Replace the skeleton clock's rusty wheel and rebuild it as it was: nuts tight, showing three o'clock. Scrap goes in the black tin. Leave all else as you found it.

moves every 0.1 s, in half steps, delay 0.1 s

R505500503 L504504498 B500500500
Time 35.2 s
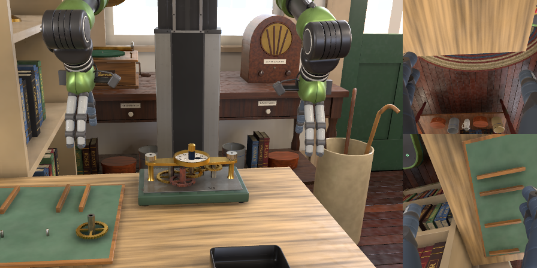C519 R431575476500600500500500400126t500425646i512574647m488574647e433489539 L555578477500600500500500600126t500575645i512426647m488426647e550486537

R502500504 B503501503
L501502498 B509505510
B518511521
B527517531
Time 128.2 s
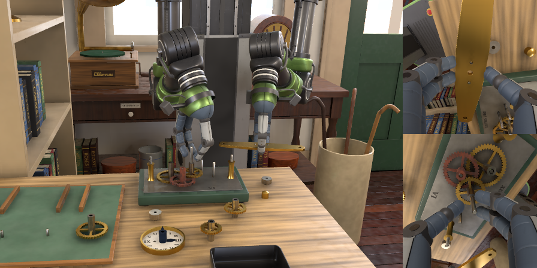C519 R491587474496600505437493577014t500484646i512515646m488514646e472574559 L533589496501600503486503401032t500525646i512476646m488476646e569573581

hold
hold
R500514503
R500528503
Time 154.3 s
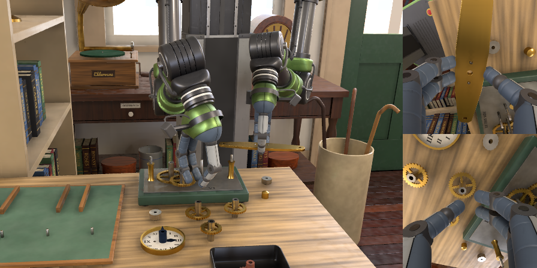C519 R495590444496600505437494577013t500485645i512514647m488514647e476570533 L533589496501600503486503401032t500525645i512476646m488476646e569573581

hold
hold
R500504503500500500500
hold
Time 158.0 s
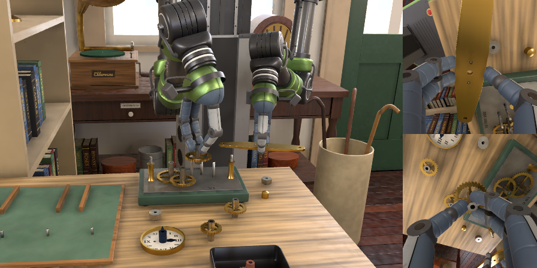C519 R495570447496600504436494577002t500490645i512509647m488508647e477568525 L533589496501600503486503401032t500525645i512476646m488476646e569573581

R484484636
R486506623500500497500
R491522599
R495530563
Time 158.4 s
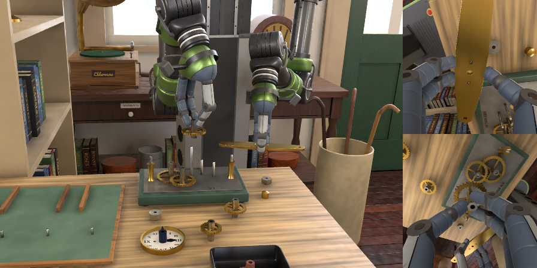C519 R492565467497600504436495577002t500490645i512509647m488508647e475572537 L533589496501600503486503401032t500525645i512476646m488476646e569573581

R498532533
R500530514
R501528506
R500524503
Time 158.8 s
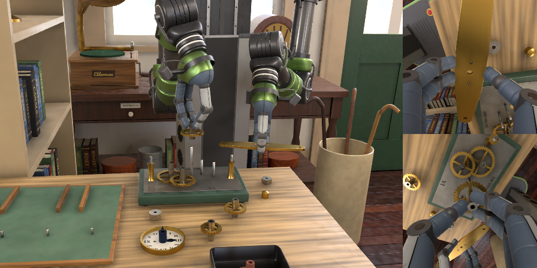C519 R491570474498600504436496577002t500490645i512509647m488508647e474574548 L533589496501600503486503401032t500525645i512476646m488476646e569573581

R500524503
R500524503
R500522503
R500516503
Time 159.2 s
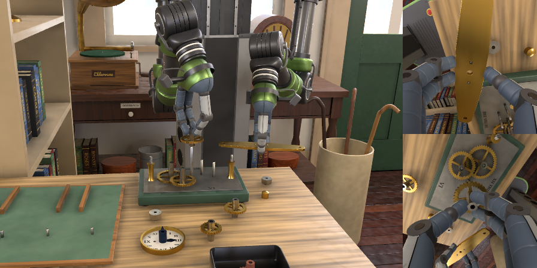C519 R491573474498600504436495577002t500490645i512509647m488508647e473574551 L533589496501600503486503401032t500525645i512476646m488476646e569573581

hold
hold
hold
hold
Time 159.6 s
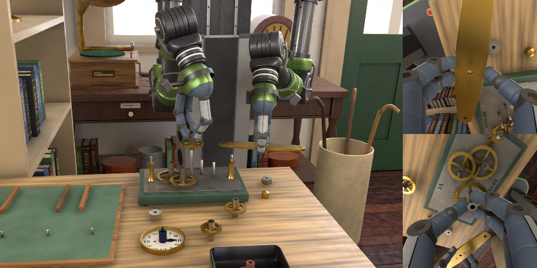C519 R491575474498600504436496577002t500490645i512509647m488508647e473574552 L533589496501600503486503401032t500525645i512476646m488476646e569573581

R500516503
R500534503
R500550503 Lt500482494m500516494
R500554503
R500558503
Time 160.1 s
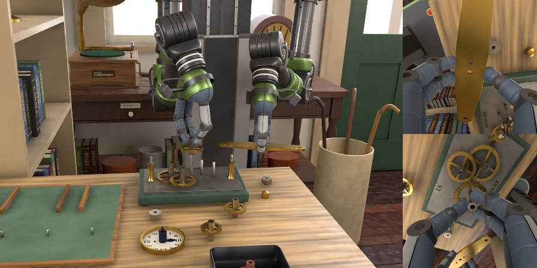C519 R491579474498600504436495577002t500490645i512509647m488508647e473574555 L533589496501600503486503401032t500525645i512476646m488476646e569573581

R500558503
R500556503
R500550503
R500536503
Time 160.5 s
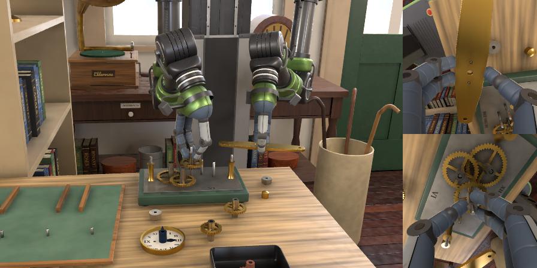C519 R491588474498600504436495577002t500490645i512509647m488508647e472574561 L533589496501600503486503401032t500525645i512476646m488476646e569573581

R500524503
hold
hold
R500504503
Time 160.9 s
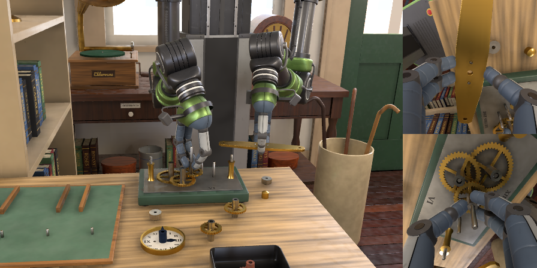C519 R491593474498600504436495577002t500490645i512509647m488508647e472574563 L533589496501600503486503401032t500525645i512476646m488476646e569573581

Rt500504498i500496499m500497499
Rt500501500i500499500m500499500
Rt500499500i500501500m500501500
Rt500498500i500502500m500502500
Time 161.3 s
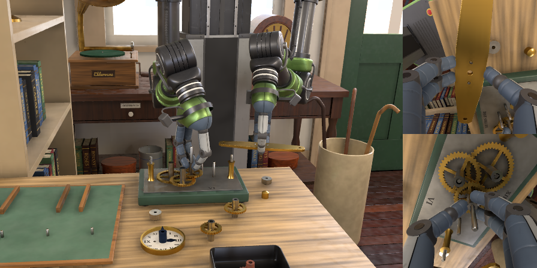C519 R491593474498600504436495577003t500489645i512509647m488508647e472574564 L533589496501600503486503401032t500525645i512476646m488476646e569573581

Rt500497500i500504500m500503500
Rt500496500i500504500m500504500
Ri500504500m500504500
hold
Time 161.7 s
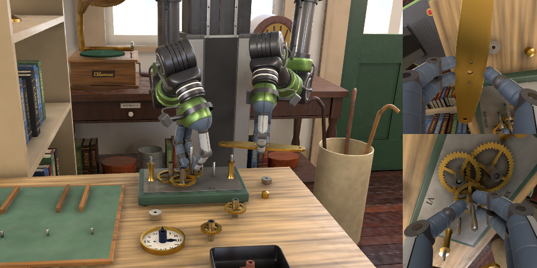C519 R491593474498600504436495577009t500486646i512513647m488511647e472574564 L533589496501600503486503401032t500525645i512476646m488476646e569573581

hold
hold
hold
R502500501
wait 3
R500478503
R500456503
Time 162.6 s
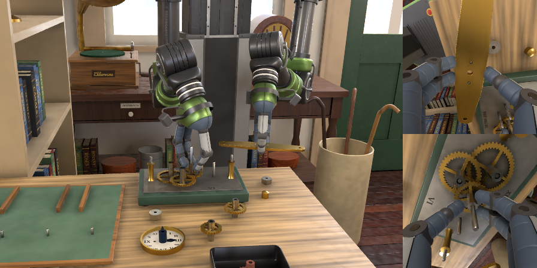C519 R491593474498600504436495577014t500484646i512515647m488514647e472574564 L533589496501600503486503401032t500525645i512476646m488476646e569573581

R500432503
R503422500
R511422488
R524430473
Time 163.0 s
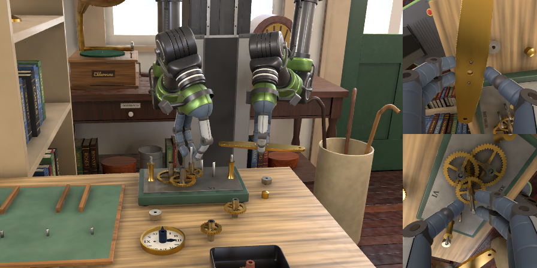C519 R491585474498600504436496577014t500484646i512515647m488514647e472574559 L533589496501600503486503401032t500525645i512476646m488476646e569573581

R544452445502498501500
R563474422
R576492404502496501500
R581504398500496503500
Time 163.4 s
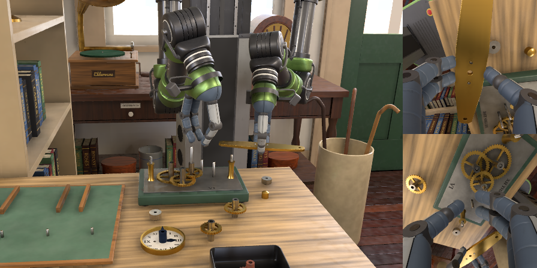C519 R497576467497600504436495577014t500484646i512515647m488514647e475573545 L533589496501600503486503401032t500525645i512476646m488476646e569573581

R577522403
R570544412499496502500
R555570434
R539588452
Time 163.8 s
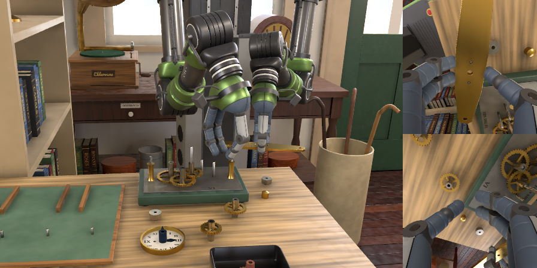C519 R509578451496600505435493575014t500484646i512515647m488514647e480570531 L533589496501600503486503401032t500525645i512476646m488476646e569573581

R523590475
R511580488
R504554498
hold
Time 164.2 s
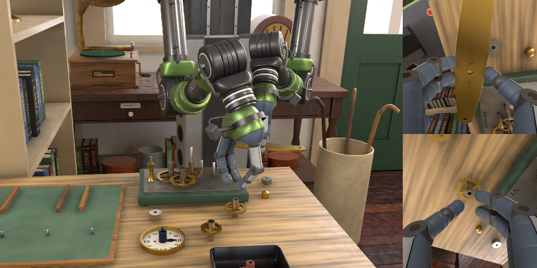C519 R514591445495600505434493575014t500484646i512515647m488514647e481570531 L533589496501600503486503401032t500525645i512476646m488476646e569573581

hold
hold
hold
hold
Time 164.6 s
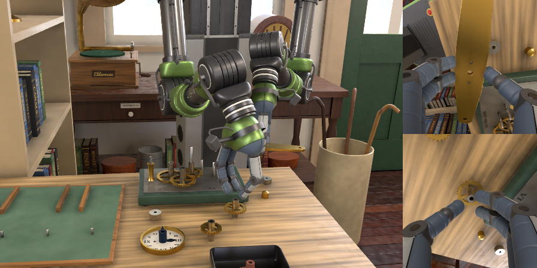C519 R514595445496600505434494575014t500484646i512515647m488514647e481570532 L533589496501600503486503401032t500525645i512476646m488476646e569573581

R500514503
R500528503
R500536503
R502534501
hold
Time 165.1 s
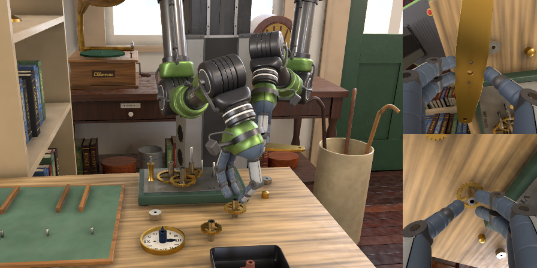C519 R514598445496600504434494575014t500484646i512515647m488514647e480570533 L533589496501600503486503401032t500525645i512476646m488476646e569573581

R500512503
hold
Rt500505500i500494500m500495500
Rt500506500m500494500
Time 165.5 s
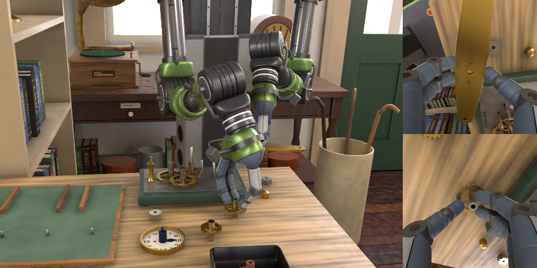C519 R514601445496600505434494575014t500484646i512515647m488514647e480571534 L533589496501600503486503401032t500525645i512476646m488476646e569573581

Rt500506500i500493500m500494500
R502500501t500506499i500493499m500494499
Rt500503499i500497499m500498499
Rt500506497i500495497m500496498
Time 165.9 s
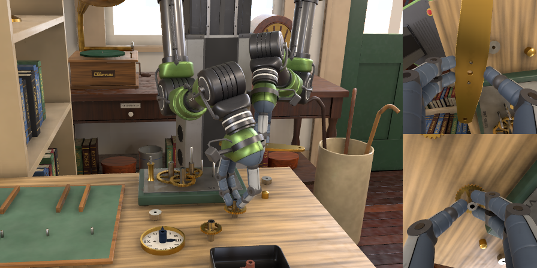C519 R514601445496600504434494575003t500489646i512510648m488509647e480571534 L533589496501600503486503401032t500525645i512476646m488476646e569573581

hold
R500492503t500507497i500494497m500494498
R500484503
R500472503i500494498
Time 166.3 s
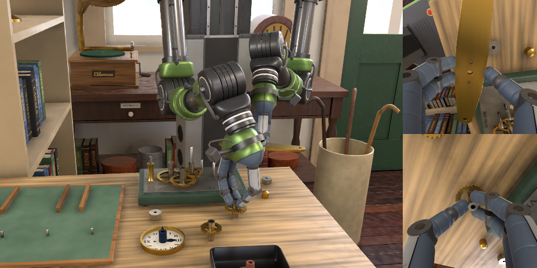C519 R514600445496600505434494575002t500490645i512509647m488509647e480571534 L533589496501600503486503401032t500525645i512476646m488476646e569573581

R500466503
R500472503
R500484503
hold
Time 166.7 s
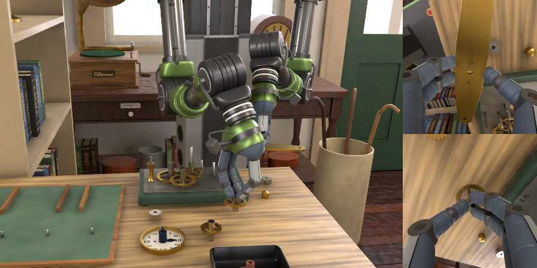C519 R514596445496600504434494575000t500491645i512508647m488508647e481570533 L533589496501600503486503401032t500525645i512476646m488476646e569573581

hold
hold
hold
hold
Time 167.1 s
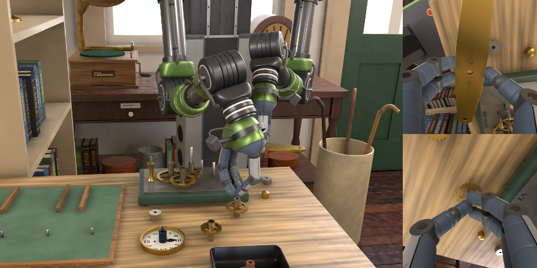C519 R514595445496600504434494575000t500495644i512505645m488505646e481570532 L533589496501600503486503401032t500525645i512476646m488476646e569573581

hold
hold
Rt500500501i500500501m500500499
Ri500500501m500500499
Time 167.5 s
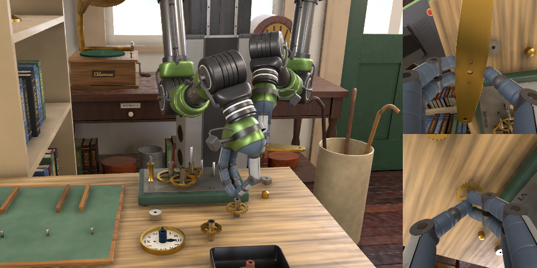C519 R514595445496600504434494575000t500495644i512505645m488505646e481570532 L533589496501600503486503401032t500525645i512476646m488476646e569573581

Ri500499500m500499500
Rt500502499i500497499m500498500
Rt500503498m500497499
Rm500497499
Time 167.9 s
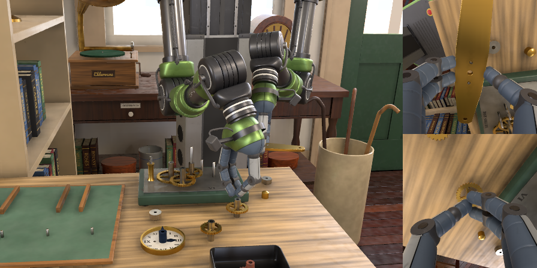C519 R514595445496600504434494575000t500494645i512505646m488505646e481570532 L533589496501600503486503401032t500525645i512476646m488476646e569573581

Rt500501500i500499500m500499500
R503500502t500500501i500500499m500500501
R507500505t500496501i500504500m500504501
R509500504t500492500i500508500m500508500
Rt500491501i500509501m500509500
R503500502
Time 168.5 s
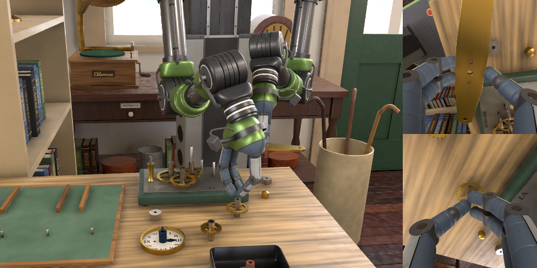C519 R515595445496600504434494575000t500491645i512508646m488508646e481570532 L533589496501600503486503401032t500525645i512476646m488476646e569573581

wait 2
Rt500499500
Lt500481494m500515495
hold
R500502503
R500514503
